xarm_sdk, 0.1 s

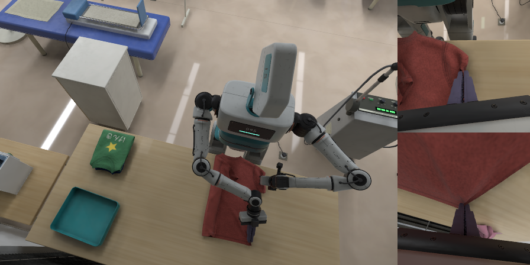R 562 145 799, 64 17 -75, -33 94 -7, 2. L 237 174 799, -26 -12 -96, -17 98 -8, 3. Base. Camera 680 -133 2100, -45 -9 -89, -25 97 2
right.set_servo_cartesian([561.9, 145.2, 798.7, -175.0, 41.1, -157.6])
right.set_gripper_position(17)
left.set_servo_cartesian([237.4, 173.5, 799.1, -175.3, -15.9, -171.7])
left.set_gripper_position(21)
base.move(0.0, 0.0, 0.0)

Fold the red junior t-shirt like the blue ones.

right.set_servo_cartesian([562.4, 142.4, 796.8, -174.9, 40.8, -157.7])
right.set_gripper_position(9)
left.set_servo_cartesian([237.2, 172.8, 798.1, -175.2, -16.0, -171.7])
left.set_gripper_position(9)
base.move(-0.1, 0.0, 0.0)
